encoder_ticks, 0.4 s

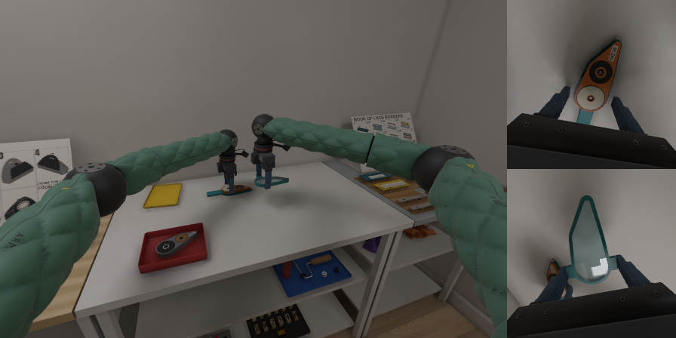R joints 94 38 -89 85 93 -94 -50, 897 -206 107, 0 0 -100, -99 -13 0, 85. L joints 92 3 -96 45 95 -87 -39, 1017 -83 30, 0 0 -100, -99 -14 0, 76. Torso joints 507. Camera 157 -21 500, 89 -18 -41, -20 -98 0
3121,2478,1035,3015,3103,983,1479,85,3095,2077,955,2564,3133,1063,1599,76,507

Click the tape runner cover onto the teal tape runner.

3124,2461,1034,2998,3096,979,1479,72,3137,2090,956,2577,3160,1032,1598,76,505
